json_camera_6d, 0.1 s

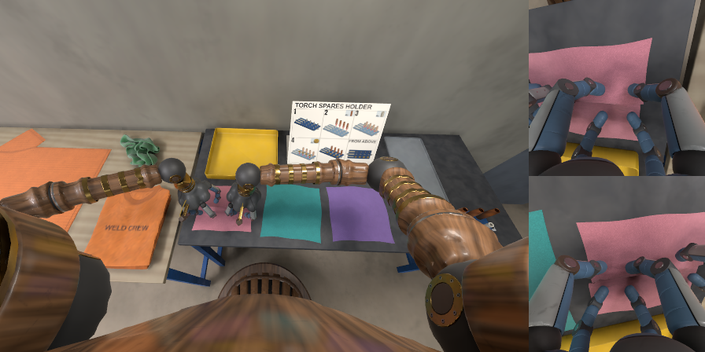R -98 137 879, -17 49 86, -61 -74 30, 51, tips 0 -37 179, 34 0 179, 0 34 179, -36 0 179. L -247 132 882, 17 53 83, -78 59 -22, 59, tips 0 40 179, 41 0 178, 0 -39 179, -41 0 178. Base. Camera 848, 0 -51 -86
{"right": {"position": [-0.098, 0.137, 0.879], "rotation": [-0.778, 0.468, -0.420, -0.605, -0.738, 0.299], "gripper": 0.051, "thumb": [0.000, -0.037, 0.179], "index": [0.034, 0.000, 0.179], "middle": [0.000, 0.034, 0.179], "ring": [-0.036, 0.000, 0.179]}, "left": {"position": [-0.247, 0.132, 0.882], "rotation": [0.606, 0.611, -0.509, -0.777, 0.591, -0.217], "gripper": 0.059, "thumb": [0.000, 0.040, 0.179], "index": [0.041, 0.000, 0.178], "middle": [0.000, -0.039, 0.179], "ring": [-0.041, 0.000, 0.178]}, "base": [0.000, 0.000, 0.000]}

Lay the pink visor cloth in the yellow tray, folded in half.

{"right": {"position": [-0.095, 0.136, 0.881], "rotation": [-0.777, 0.469, -0.419, -0.606, -0.738, 0.297], "gripper": 0.043, "thumb": [0.000, -0.033, 0.179], "index": [0.028, 0.000, 0.179], "middle": [0.000, 0.029, 0.179], "ring": [-0.030, 0.000, 0.179]}, "left": {"position": [-0.249, 0.132, 0.884], "rotation": [0.606, 0.612, -0.509, -0.777, 0.593, -0.212], "gripper": 0.051, "thumb": [0.000, 0.035, 0.179], "index": [0.037, 0.000, 0.178], "middle": [0.000, -0.034, 0.179], "ring": [-0.037, 0.000, 0.178]}, "base": [0.000, 0.000, 0.000]}
